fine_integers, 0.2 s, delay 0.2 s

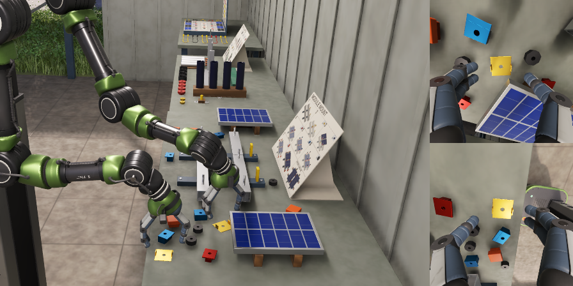R 466 -196 60, 0 0 -100, -97 -23 0, 79, tips 0 -49 146, 12 48 147, -12 48 147. L 614 -14 60, 0 0 -100, 86 51 0, 80, tips 0 49 146, 12 -48 147, -12 -48 147. Base. Camera 676 -1263 845, -7 91 -41, 99 10 5
46617,-19621,6033,-24623,19481,-8,7944,0,-4874,14564,1151,4781,14675,-1151,4780,14675,61409,-1406,6006,-15466,-27311,6,7957,0,4896,14551,1152,-4751,14651,-1152,-4791,14679,0,0,0

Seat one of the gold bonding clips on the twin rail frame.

46616,-19666,5237,-24625,19482,-8,7050,0,-4074,14564,1152,3981,14675,-1151,3980,14675,61476,-1374,5262,-15661,-27182,17,7036,0,4096,14551,1151,-3851,14651,-1151,-3991,14679,1,0,0
